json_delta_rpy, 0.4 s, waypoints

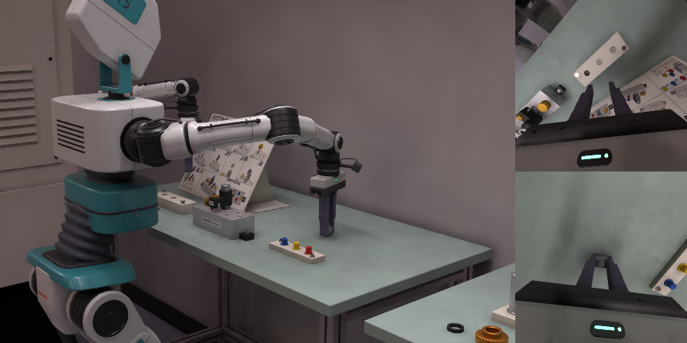R 557 -320 837, 0 0 -100, -95 -31 0, 25. L 412 181 956, 0 0 -100, 52 85 0, 38. Base. Camera -839 -1777 1462, 60 77 -22, 79 -62 0

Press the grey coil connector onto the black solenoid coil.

{"right": {"position": {"x": -2.5, "y": 3.0, "z": 13.9}, "rotation": {"roll": 0.0, "pitch": 0.0, "yaw": 1.0}, "grip": 0.00}, "left": {"position": {"x": 0.2, "y": -0.3, "z": 0.4}, "rotation": {"roll": 0.4, "pitch": 0.0, "yaw": 0.0}}, "base": {"forward": 0.1, "left": 0.1, "turn_left": 0.0}}
